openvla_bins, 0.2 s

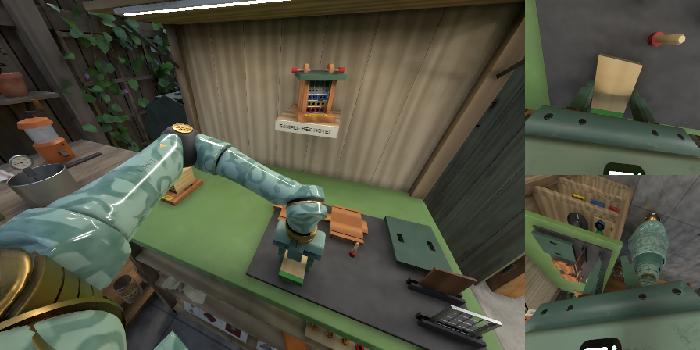R 561 255 161, -38 58 72, 6 80 -60, 31. L 86 231 468, 0 83 56, 93 20 -30, 59. Base. Head 34 34. Camera 1340, 0 -82 -57

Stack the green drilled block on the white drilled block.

128 128 128 128 128 128 71 127 120 123 128 128 128 114 128 128 128 128 128
